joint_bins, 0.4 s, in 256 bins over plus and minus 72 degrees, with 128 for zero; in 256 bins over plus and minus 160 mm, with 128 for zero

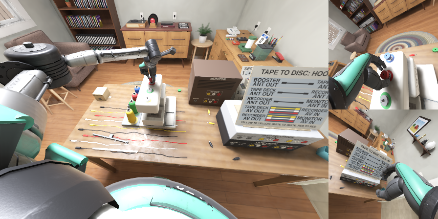R joints 93 113 -48 129 103 -80 20, 314 -398 544, 14 -1 -99, 99 0 14, 44, tips 16 17 125, 24 76 125, 6 76 125, -10 40 66, -21 39 59. L joints 89 48 -94 90 50 -84 93, 585 291 266, 0 0 -100, -68 -73 0, 36, tips 15 -21 125, 23 -72 125, 6 -72 126, -10 -40 66, -21 -39 60. Torso joints 334. Base. Head 20 48. Camera 93 27 646, 59 23 -77, 34 -94 -2

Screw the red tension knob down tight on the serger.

128 128 129 128 128 127 128 117 128 128 128 128 128 128 128 128 128 128 128 128 128 128 128 127 106 132 96 138 97 170 66 128 123 128 128 132 128 128 133 128 128 128 128 128 128 128 126 128 128 128 128 128
